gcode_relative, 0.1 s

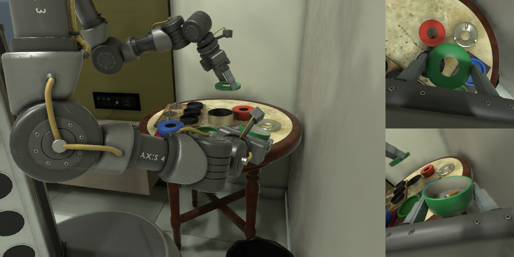R 457 -140 224, 76 61 -22, 58 -79 -21, 78. L 536 124 302, 49 -5 -87, -11 -99 0, 85. Base. Camera 56 -697 532, 36 85 -38, 91 -40 -4

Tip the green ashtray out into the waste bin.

T1 G91 G1 X-3.8 Y-12.1 Z-19.3 A0.4 B2.8 C-1.4 S68.4
T2 G91 G1 X6.0 Y20.3 Z-9.5 A0.0 B-0.2 C2.2 S74.9
